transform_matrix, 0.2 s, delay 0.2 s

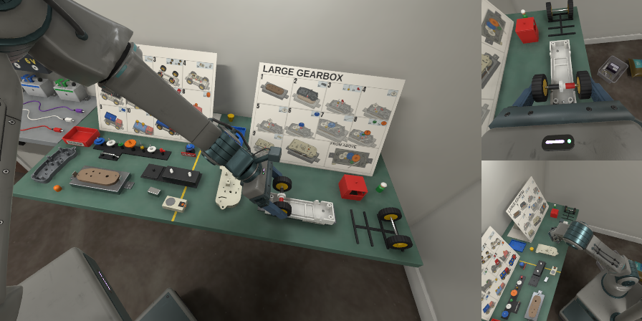R 576 -22 72, 39 -61 -69, -84 -55 0, 93. Camera 266 -129 550, 51 42 -75, 67 -74 5
matrix: 0.379 -0.837 0.394 0.576 -0.578 -0.547 -0.606 -0.022 0.723 0.002 -0.691 0.072; gripper: 0.093

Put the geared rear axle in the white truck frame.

matrix: 0.380 -0.836 0.395 0.576 -0.577 -0.548 -0.605 -0.021 0.723 0.002 -0.691 0.047; gripper: 0.083
